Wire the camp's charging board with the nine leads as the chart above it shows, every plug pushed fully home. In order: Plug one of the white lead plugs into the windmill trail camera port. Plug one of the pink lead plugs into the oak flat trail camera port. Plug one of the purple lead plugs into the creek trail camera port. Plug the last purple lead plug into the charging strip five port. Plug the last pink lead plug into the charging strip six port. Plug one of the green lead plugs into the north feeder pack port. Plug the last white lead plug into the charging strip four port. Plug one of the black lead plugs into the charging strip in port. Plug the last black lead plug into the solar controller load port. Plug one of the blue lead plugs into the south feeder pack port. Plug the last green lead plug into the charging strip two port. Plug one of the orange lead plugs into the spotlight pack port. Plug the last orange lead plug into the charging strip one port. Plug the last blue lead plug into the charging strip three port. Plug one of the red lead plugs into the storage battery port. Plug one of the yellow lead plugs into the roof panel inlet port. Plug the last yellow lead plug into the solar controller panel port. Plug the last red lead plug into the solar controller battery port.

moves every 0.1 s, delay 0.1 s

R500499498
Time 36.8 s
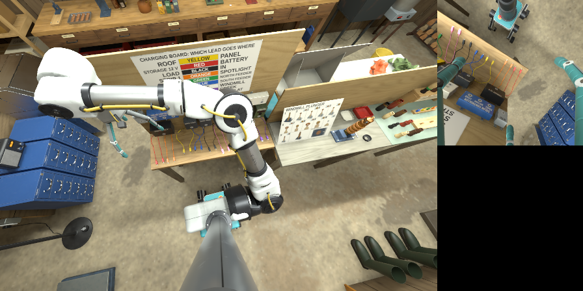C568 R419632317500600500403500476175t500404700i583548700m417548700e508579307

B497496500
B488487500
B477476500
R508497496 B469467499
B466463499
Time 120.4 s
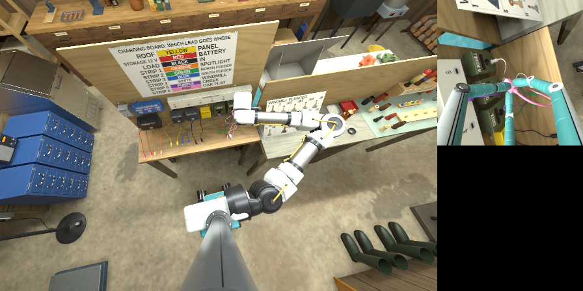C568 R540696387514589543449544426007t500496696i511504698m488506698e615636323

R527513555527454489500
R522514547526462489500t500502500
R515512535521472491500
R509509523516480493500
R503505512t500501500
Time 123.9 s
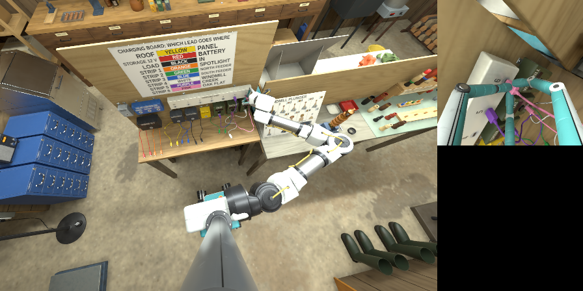C568 R549700422486569571512573432006t500498694i511505698m487507698e627650309

R498498504
Rt500507497i469488486
R498498505m531487487
R498498507t500507498
R498498508i469489486
R497498508t500506499
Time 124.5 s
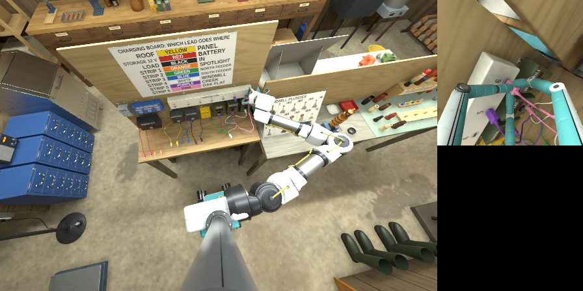C568 R549700423486569571512572432005t500500693i511505698m487508698e626649310

R497499509
R497499509t500504499m531486487
Rt500504498i469488486
Ri468488485m532487486
hold
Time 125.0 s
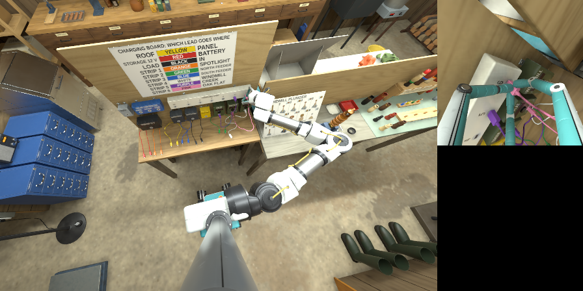C568 R548700424486569571512572432007t500501694i510507698m487508698e626649311

Rt500503499i469488486m533487486
Rm532488486
Rm533488486
Rt500501499i482493493m519493493
R499499502t500501500i498499500m502499500
R499499500t500499500i501500500m499500500
R500499498t500498500i501500500m499500500
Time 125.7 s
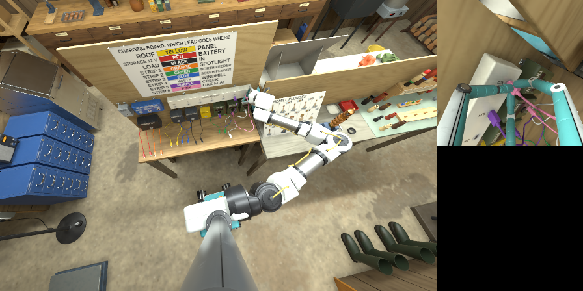C568 R548700424486569571512572432008t500501693i511508698m486509698e626649311

R500499496t500496501i501501500m499501500
R500498495t500496501i501502500m499501500
R500496494t500496501i503503500m497502500
R500493492i502502500
R500488486499502502500t500487505i501499501m502498501
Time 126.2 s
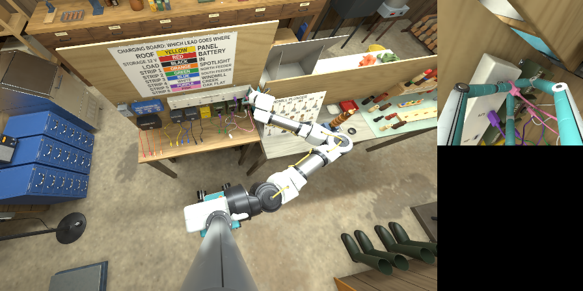C568 R549699422486569571512573433015t500496694i514510698m483511699e627649309

R500483477496506506500t500493504i495496499m506496499
R498480466491514512500t500491504i501499501m499500501e507492487
R495480455486523519500i500500501m501499500
R492483446481533525500m500500501
R489489440476542530500
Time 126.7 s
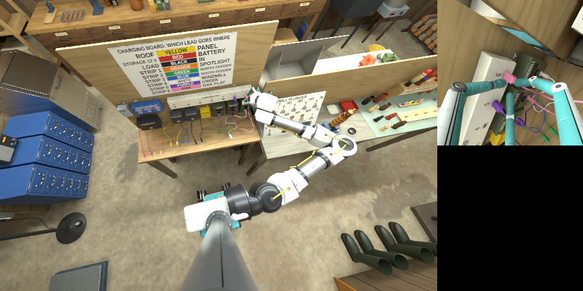C568 R549694413487572568495568427021t500485699i514508699m484509699e628648306

R487495438473549532500
R485501438472554531500
R484508440472557528500
R484515444472560525500e492489511
R483523448473562522500
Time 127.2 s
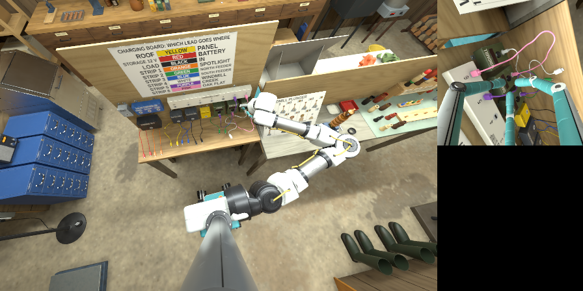C568 R544694388491587548426526438020t500484699i514509700m486508700e628644307

R482530453474563518500
R481539458475565515500
R480546463476566512500e485501521
R478552469478567508500e482503525
R476558476479568505500e479505528
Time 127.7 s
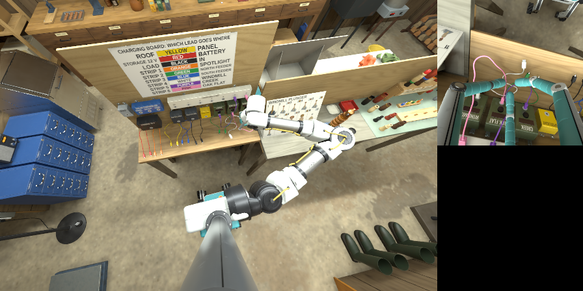C568 R538708369496598520402493516020t500484699i514509700m486508700e623642314

R474562483480567501500
R473567491480566498500
R472566499481562496500
R473563508484555494500
R476553515487544493500e461516533
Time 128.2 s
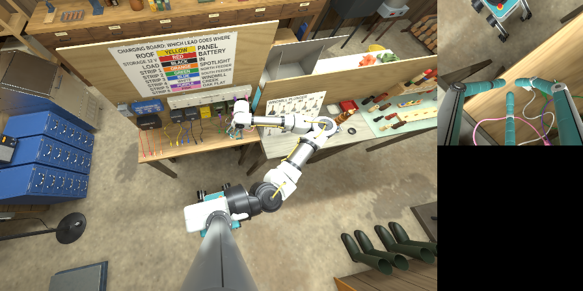C568 R527735361500599490461509591020t500484699i514509700m486508700e607647332

R480541521491532494500
R484527526494521496500
R487515530
R490507533
R491503535500502500500
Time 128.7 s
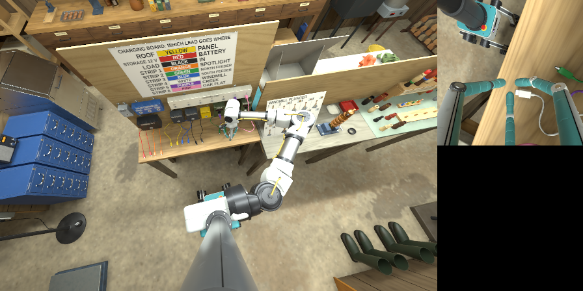C568 R521749368501598478497522597020t500484699i514509700m486508700e596651340

R492501535
R492501535
R492500534e476502512
R493500531
R494500526
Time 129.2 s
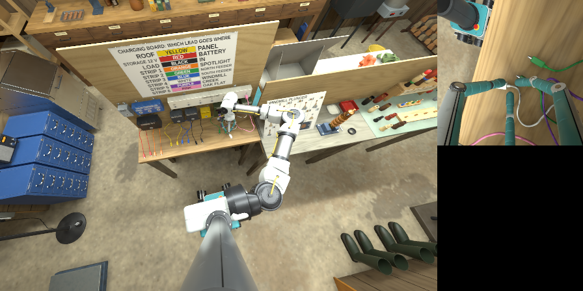C568 R518751384500597477498523597020t500484699i514509700m486508700e585652345

R495499519
R497499512
hold
hold
hold
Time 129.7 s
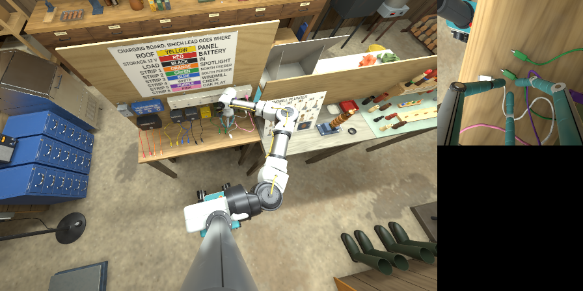C568 R517750390500597478498522597020t500484699i514509700m486508700e582653347

hold
R494506493499498500500
R489512487498497500500
R489517487
R493517491t500503500i497498500m502499500
R497513496500499500500t500502499i497498499m503498499
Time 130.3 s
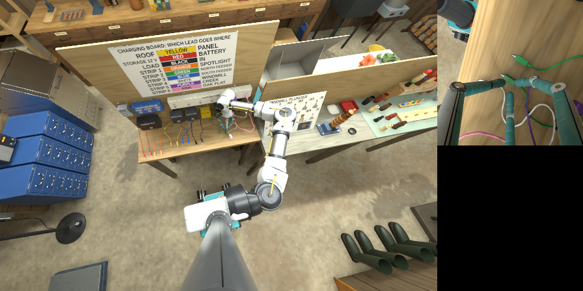C568 R514754388501597476496524597020t500484699i514509700m486508700e580654348

R499508498t500505499i493496498m507496498
Rt500499500i499500500m501500500
Rt500503500i495497499m504498499
Rt500503499i495497498m505498498
Rt500504499m505498498
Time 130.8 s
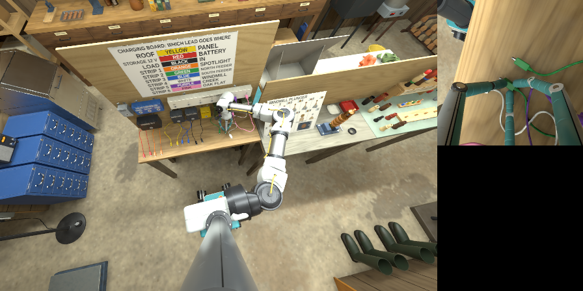C568 R514757388501597476495524597012t500487699i510506699m489506699e579656348

R500501493499500500500m505498499
R501501487498500499500i495498499
R502501476495500499500
R502502467493500499500e509500496
R503502459491500500500e510500496
R503503454490500500500
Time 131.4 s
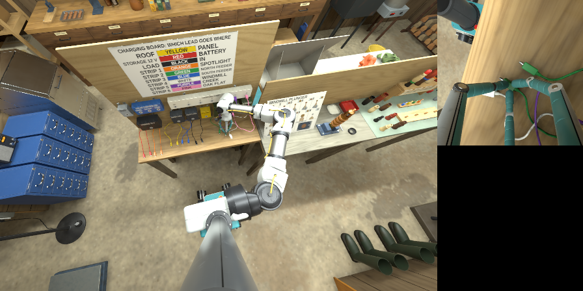C568 R514757382502596473495527596009t500491698i510504698m489505699e581656347

R504503453490500499500
R504503455490500499500
R503503465
R501502478
hold
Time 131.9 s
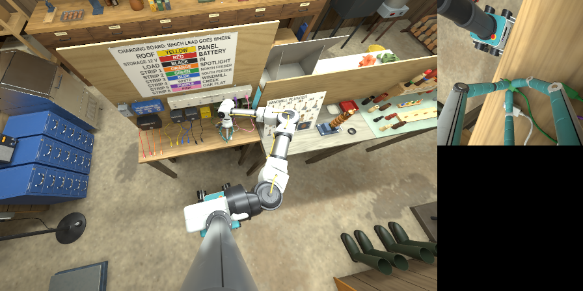C568 R516758365502592461496539592009t500492697i510503699m488505699e586657345

hold
R500501496499500500500
hold
hold
R499499499
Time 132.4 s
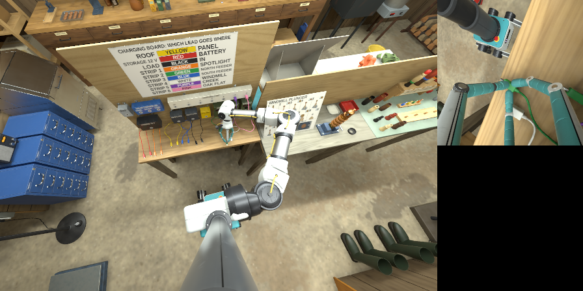C568 R516758363502592460496540591009t500491697i510503699m488505699e586657345

hold
hold
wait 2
R500500493i496500499
R501501489499500500500t500499501m505500499
R501502489498500500500t500497500i498502499m503501499
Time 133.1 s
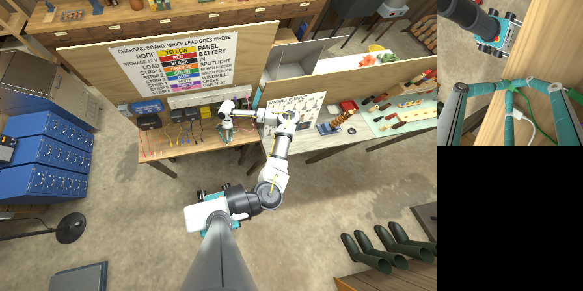C568 R516758363502591460496541591009t500491698i510503699m488505699e586657345

Rt500494501i502504500m499502500
Rt500493502i504505501m497503501
Rt500494502i504504501m497503501
Rt500496501
Rt500497500i501501500
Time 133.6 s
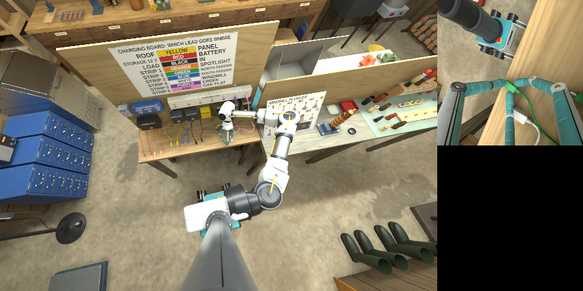C568 R516759361502591458495542591019t500484700i514508699m486508700e587658345

hold
R500499499499500500500
R500499502490500499500t500501500m499501500
R499500505481500499500
R498500506482500499500
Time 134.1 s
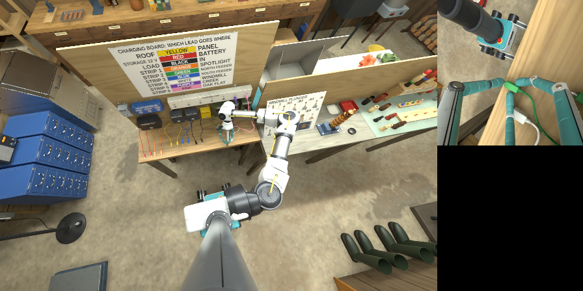C568 R516758361502590456496545589023t500481700i515509699m486508700e586659345

R497499503t500501500
R498498500495500500500
hold
Rm500502500
Rm500501500
